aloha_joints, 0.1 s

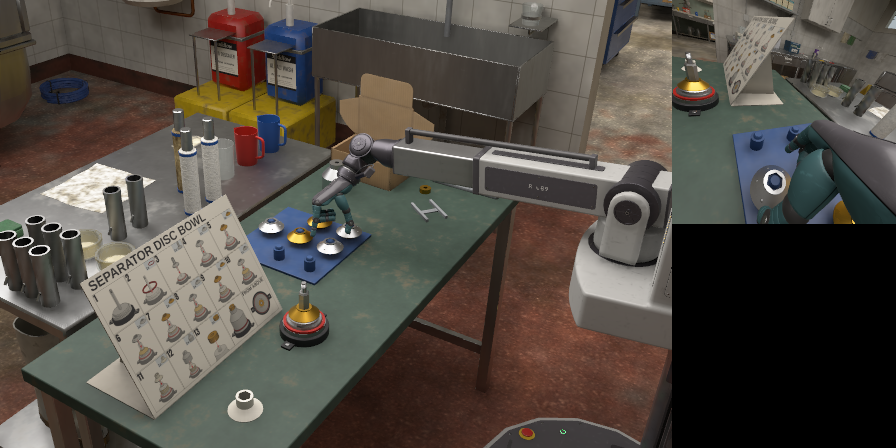R joints 10 84 199 43 -74 -47, 754 28 72, -22 31 -92, 81 59 1, 48, tips 15 1 122, 15 93 121, 7 36 87, -9 31 78, -18 32 70. Torso joints 678. Base. Camera 96 1568 1077, 33 -80 -51, -92 -39 1
[0.166, 1.471, 0.199, 0.742, -1.289, -0.818, 0.52, 0.015, 0.001, 0.122, 0.015, 0.093, 0.121, 0.007, 0.036, 0.087, -0.009, 0.031, 0.078, -0.018, 0.032, 0.070, 0.678, 0.000, 0.000, 0.000]

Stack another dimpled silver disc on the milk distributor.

[0.165, 1.462, 0.199, 0.743, -1.279, -0.820, 0.52, 0.015, 0.001, 0.122, 0.015, 0.093, 0.121, 0.007, 0.036, 0.087, -0.008, 0.031, 0.077, -0.018, 0.032, 0.071, 0.678, 0.000, 0.000, 0.000]
